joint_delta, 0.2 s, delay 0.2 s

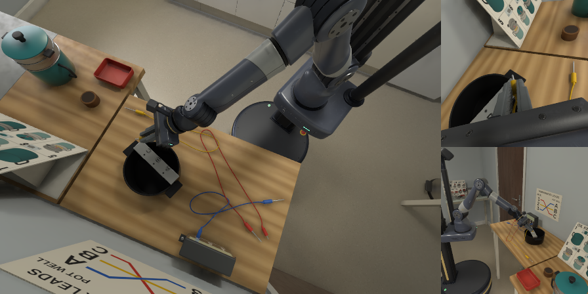R joints 22 45 78 111 -15 77, 667 -298 150, 62 -50 -60, -62 -78 2, 11. Torso joints 498. Base. Camera 696 -11 751, -27 -14 -95, -67 74 7

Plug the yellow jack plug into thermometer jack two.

R442451577518599409489 B500500500
